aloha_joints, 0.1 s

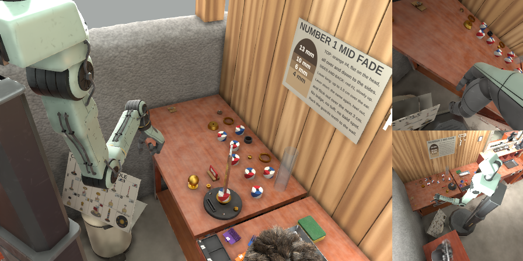R joints -19 4 94 -15 -91 55, 502 123 810, -30 19 -94, 74 -58 -35, 20, tips 19 29 149, 20 85 150, 8 52 90, -13 48 79. Torso joints 744. Base. Camera -323 -575 1836, 68 37 -64, 51 -86 5
[-0.336, 0.075, 1.643, -0.257, -1.585, 0.960, 0.18, 0.019, 0.029, 0.149, 0.020, 0.085, 0.150, 0.008, 0.052, 0.090, -0.013, 0.048, 0.079, 0.744, 0.000, 0.000, 0.000]

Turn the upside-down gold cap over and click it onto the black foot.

[-0.278, 0.119, 1.631, -0.405, -1.716, 0.954, 0.15, 0.020, 0.030, 0.148, 0.020, 0.082, 0.149, 0.008, 0.052, 0.089, -0.013, 0.048, 0.079, 0.744, 0.000, 0.000, 0.000]
